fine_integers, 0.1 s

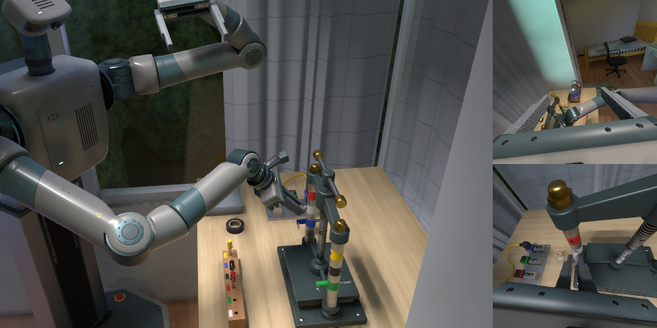R 686 268 967, 41 52 -75, 55 -80 -26, 12. L 428 184 1446, 69 -61 -40, -69 -72 -9, 128. Camera 1070 -727 1756, -42 75 -52, 88 48 -1
68580,26822,96729,-25076,-6526,-7768,1248,42808,18373,144649,21813,-9442,14866,12800

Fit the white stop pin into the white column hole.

69171,27290,96791,-25034,-6511,-7824,7,42826,18379,144638,21811,-9456,14874,12800
